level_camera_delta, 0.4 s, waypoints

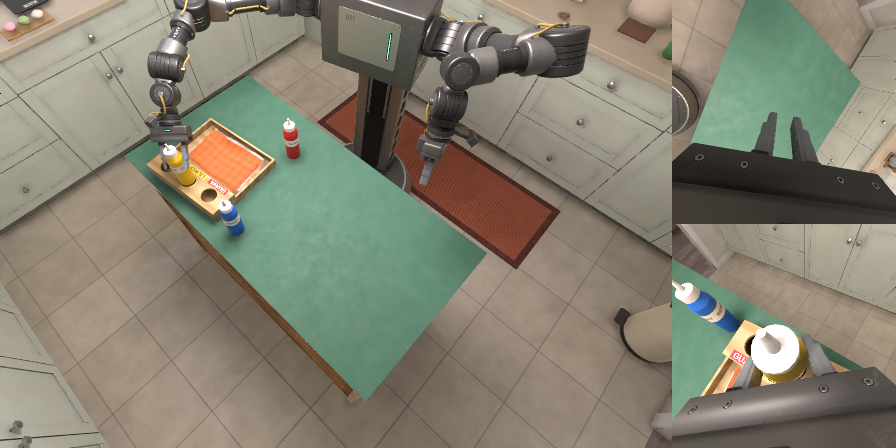R -497 935 695, 2 71 -71, -100 1 -2, 50. L 253 835 579, -11 90 -41, -41 -42 -81, 20. Base. Camera 1093, 1 89 46, 100 -1 0

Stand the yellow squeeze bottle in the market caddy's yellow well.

R500535500500500500495 L500500500 B500500500
